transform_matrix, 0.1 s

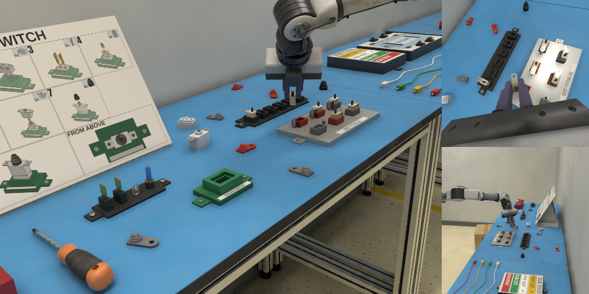R 801 -307 86, 14 -59 -80, -98 -22 -1, 14. Base. Camera 599 644 379, 34 -85 -40, -94 -35 -6
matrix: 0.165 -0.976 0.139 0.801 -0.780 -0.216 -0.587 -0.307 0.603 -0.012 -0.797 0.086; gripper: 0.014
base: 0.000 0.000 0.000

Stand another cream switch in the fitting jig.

matrix: -0.084 -0.995 -0.059 0.773 -0.795 0.103 -0.598 -0.288 0.600 -0.003 -0.800 0.083; gripper: 0.000
